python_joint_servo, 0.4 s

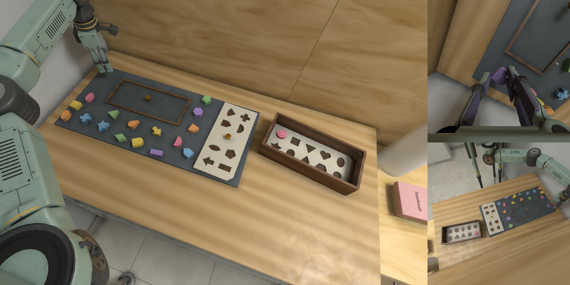R joints -56 100 90 50 82 96 65, 804 349 80, 0 0 -100, -86 -52 0, 32. Torso joints 617. Base. Camera 313 -213 660, 48 12 -87, 33 -94 5
arm.servo_j([-0.983, 1.750, 1.570, 0.865, 1.433, 1.683, 1.138])
arm.gripper.move(0.032)
torso.move(0.617)
base.move(0.000, 0.000, 0.000)

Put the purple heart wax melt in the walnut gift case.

arm.servo_j([-1.019, 1.789, 1.535, 1.220, 1.375, 1.676, 0.526])
arm.gripper.move(0.001)
